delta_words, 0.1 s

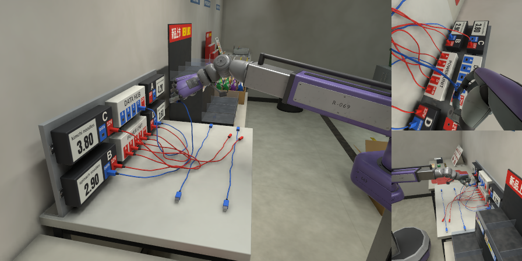R -73 294 992, -53 62 59, -71 5 -70, 0, tips 18 35 104, 19 60 104, 7 32 70, -8 29 64, -17 31 57. Base. Camera 1354, 1 39 92, 100 -2 0

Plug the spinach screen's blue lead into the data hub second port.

R left 35 near 43 tipnear 1 ccw 10 open 1t501509494i502490494m500500500r500500499l501500501
